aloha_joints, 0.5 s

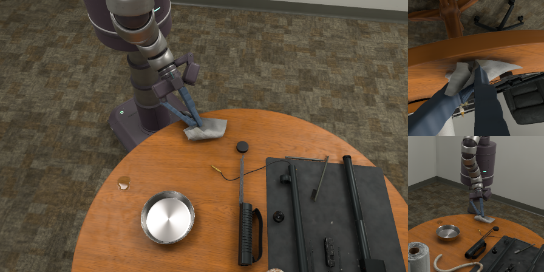R joints 18 35 6 33 -25 -34 -14, 458 -49 21, 78 0 -63, 10 99 12, 2. Torso joints 377. Camera 908 -385 873, -40 33 -86, 62 79 1
[0.322, 0.604, 0.100, 0.575, -0.440, -0.594, -0.246, 0.02, 0.377]

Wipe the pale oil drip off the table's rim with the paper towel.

[0.490, 0.605, 0.097, 0.575, -0.451, -0.590, -0.264, 0.00, 0.377]
